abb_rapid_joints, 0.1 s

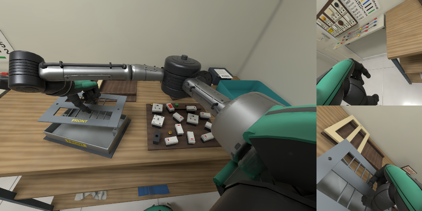R joints 91 18 -83 93 48 -115 97, 528 -57 103, -10 -16 -98, 81 -59 2, 13, tips 15 28 124, 15 65 125, 6 45 63, -10 43 56, -22 42 51. L joints 81 107 -62 106 98 -63 0, 422 520 195, 0 -1 -100, -100 0 0, 28, tips 15 -17 124, 15 -76 125, 6 -44 74, -10 -40 66, -21 -39 60. Torso joints 230. Base. Head -35 37. Camera 132 -50 436, 56 -46 -68, -57 -82 8
T_ROB_R: MoveAbsJ [91.4,17.8,-82.7,92.7,48.3,-115.2,96.8], vmax, fine, tool0;
T_ROB_R: g_MoveTo 12.8;
T_ROB_R: Set_thumb [14.9,27.7,124.0];
T_ROB_R: Set_index [14.9,65.5,125.0];
T_ROB_R: Set_middle [6.5,45.4,62.7];
T_ROB_R: Set_ring [-10.5,42.9,55.8];
T_ROB_R: Set_little [-22.1,42.0,50.9];
T_ROB_L: MoveAbsJ [80.7,107.4,-61.5,105.5,98.4,-62.9,0.2], vmax, fine, tool0;
T_ROB_L: g_MoveTo 27.6;
T_ROB_L: Set_thumb [15.2,-17.3,124.2];
T_ROB_L: Set_index [15.1,-76.2,125.1];
T_ROB_L: Set_middle [6.0,-43.5,74.2];
T_ROB_L: Set_ring [-9.7,-40.3,66.1];
T_ROB_L: Set_little [-21.3,-39.1,59.6];
Set_torso [230.0];
Set_base [0.0,0.0,0.0];
Set_head [-35.4,36.7];

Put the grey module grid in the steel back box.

T_ROB_R: MoveAbsJ [96.7,14.3,-89.5,90.1,58.3,-115.4,109.3], vmax, fine, tool0;
T_ROB_R: g_MoveTo 0.0;
T_ROB_R: Set_thumb [17.3,51.6,115.4];
T_ROB_R: Set_index [18.9,41.5,116.0];
T_ROB_R: Set_middle [6.5,44.6,63.2];
T_ROB_R: Set_ring [-10.7,43.2,55.7];
T_ROB_R: Set_little [-21.4,41.1,51.6];
T_ROB_L: MoveAbsJ [80.7,107.4,-61.4,105.5,98.4,-63.0,0.2], vmax, fine, tool0;
T_ROB_L: Set_thumb [15.3,-17.3,124.3];
T_ROB_L: Set_index [15.0,-76.4,125.1];
T_ROB_L: Set_middle [6.0,-43.6,74.6];
T_ROB_L: Set_ring [-9.7,-40.4,66.7];
T_ROB_L: Set_little [-21.1,-39.0,60.1];
Set_torso [229.1];
Set_base [0.1,-0.1,0.0];
